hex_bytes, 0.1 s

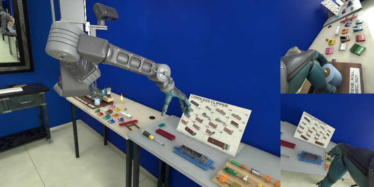R 169 317 740, 0 100 0, 92 0 39, 96, tips 15 -12 123, 21 106 124, 4 106 125, -13 107 122. L -431 602 1691, -1 100 -1, -99 -1 12, 71, tips 15 -4 124, 23 -89 126, 6 -89 126, -10 -40 65. Base. Camera 1534, 1 30 95, 100 -3 0

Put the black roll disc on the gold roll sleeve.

8008008008008008000008008008008008008008008008008008008008027F97B780080080043B800800800800800800800800800800800800800800800
